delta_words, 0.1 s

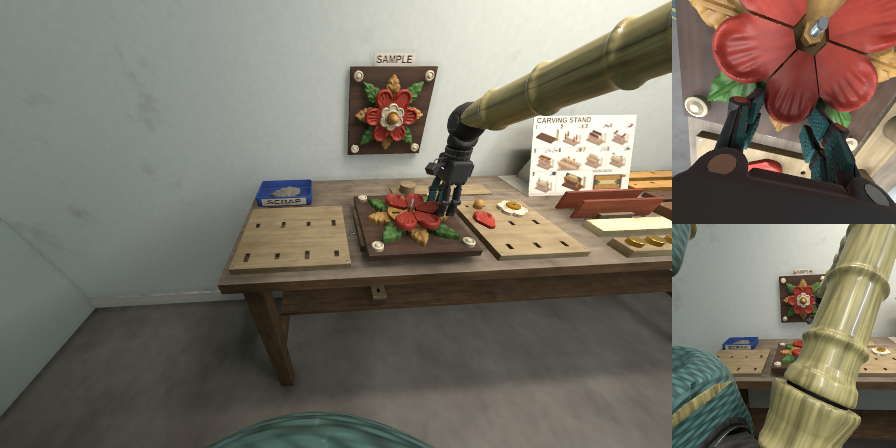R 313 357 570, 0 100 0, -6 0 100, 57. Camera 405, 0 60 80, 100 0 0

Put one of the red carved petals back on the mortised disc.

R down 3 near 1 close 14
